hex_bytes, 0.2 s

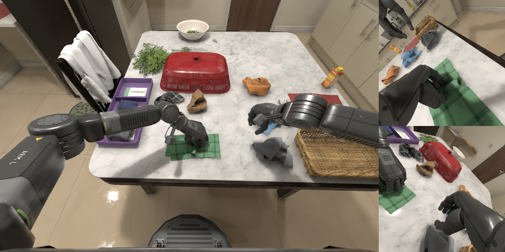R 241 496 363, 0 100 0, -21 0 98, 26, tips 15 27 124, 21 68 125, 4 68 125, -13 68 122, -28 70 110. L 27 627 367, 2 100 0, -100 2 4, 16, tips 16 -33 122, 21 -63 124, 4 -65 124, -13 -63 122, -28 -64 110. Base. Head 0 52. Camera 641, 0 80 60, 100 0 0

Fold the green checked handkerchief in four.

800800800800800800BA6800800800800800800800800800800800800800800800800800800800800800CFF7F481C80E80080080080080080080081580080680F800800800800800800
